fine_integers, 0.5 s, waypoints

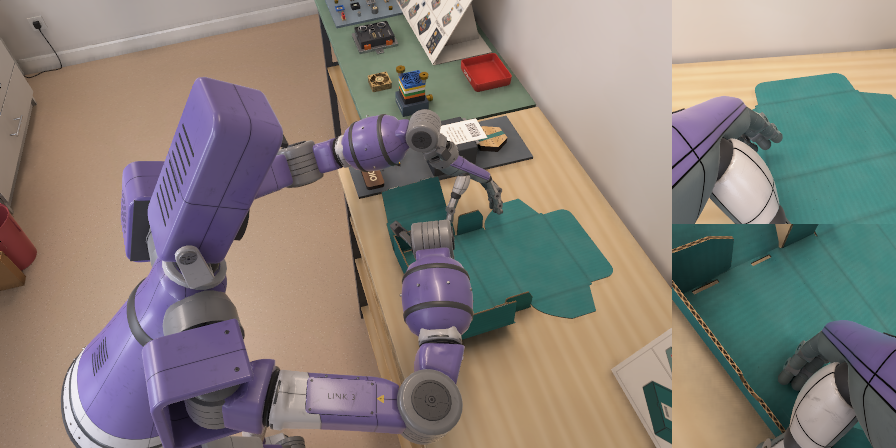R 497 -50 891, -42 -11 -90, 87 25 -44, 59, tips 15 9 125, 21 81 125, 4 84 125, -13 86 122. L 671 72 944, -18 -52 -84, -98 5 18, 96, tips 15 13 122, 20 -106 123, 4 -108 124, -12 -109 120. Base. Camera 200 -595 1898, 15 62 -77, 93 -34 -10
49676,-4980,89145,-17000,-22482,5084,5914,1525,863,12485,2081,8116,12539,402,8438,12476,-1262,8617,12184,67077,7236,94368,18437,-18351,3419,9600,1506,1302,12187,2041,-10643,12342,380,-10813,12385,-1241,-10937,12008,0,0,0

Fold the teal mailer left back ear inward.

49464,-5216,87605,-16883,-22261,5544,7735,1421,969,12391,2188,10759,12227,401,9619,12601,-1258,8603,12186,67393,7959,93808,18860,-17240,4096,9600,1504,1513,12183,2185,-10821,12282,379,-10959,12361,-1246,-10915,12014,-4,-4,0
